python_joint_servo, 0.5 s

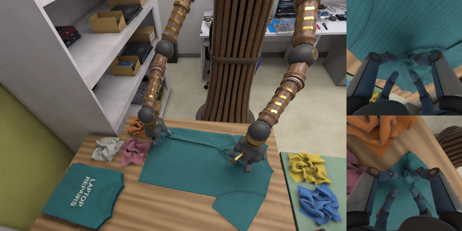R joints 36 42 -58 50 36 -94 -89, 687 -390 827, -27 -2 -96, -8 100 0, 55, tips 0 -37 179, 38 0 179, 0 37 179, -37 0 179. L joints 11 45 -56 48 39 -84 122, 759 99 840, -9 -1 -100, 8 -100 1, 56, tips 0 38 179, 38 0 179, 0 -38 179, -37 0 179. Torso joints 554. Base. Camera 1244 -49 1699, -62 -26 -74, -26 96 -11
right.servo_j([0.625, 0.742, -1.008, 0.878, 0.625, -1.648, -1.550])
right.gripper.move(0.055)
right.move_thumb(0.000, -0.037, 0.179)
right.move_index(0.038, 0.000, 0.179)
right.move_middle(0.000, 0.037, 0.179)
right.move_ring(-0.037, 0.000, 0.179)
left.servo_j([0.189, 0.784, -0.971, 0.842, 0.686, -1.463, 2.129])
left.gripper.move(0.056)
left.move_thumb(0.000, 0.038, 0.179)
left.move_index(0.038, 0.000, 0.179)
left.move_middle(0.000, -0.038, 0.179)
left.move_ring(-0.037, 0.000, 0.179)
torso.move(0.554)
base.move(0.000, 0.000, 0.000)

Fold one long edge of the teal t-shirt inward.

right.servo_j([0.700, 0.729, -1.026, 1.074, 0.617, -1.675, -1.498])
right.gripper.move(0.056)
right.move_thumb(0.000, -0.038, 0.179)
right.move_middle(0.000, 0.038, 0.179)
left.servo_j([0.235, 0.783, -0.968, 1.000, 0.651, -1.565, 2.181])
left.move_ring(-0.038, -0.001, 0.179)
